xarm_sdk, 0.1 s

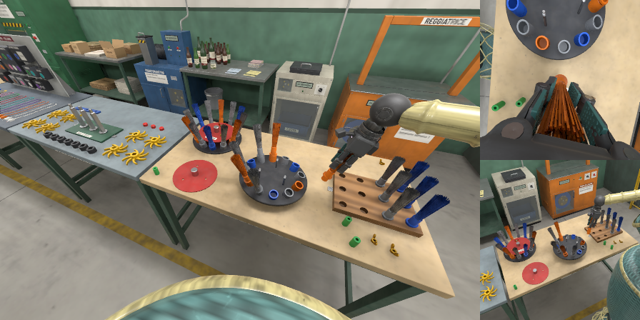R 688 -194 187, 8 19 -98, 97 -25 3, 26. Base. Camera 131 22 628, 72 21 -67, 28 -96 0
arm.set_servo_cartesian([688.2, -194.4, 186.9, 178.0, -12.1, 76.1])
arm.set_gripper_position(197)
base.move(0.0, 0.0, 0.0)

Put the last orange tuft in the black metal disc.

arm.set_servo_cartesian([656.8, -150.1, 190.5, 178.1, -15.8, 76.1])
arm.set_gripper_position(122)
base.move(0.1, 0.0, 0.0)
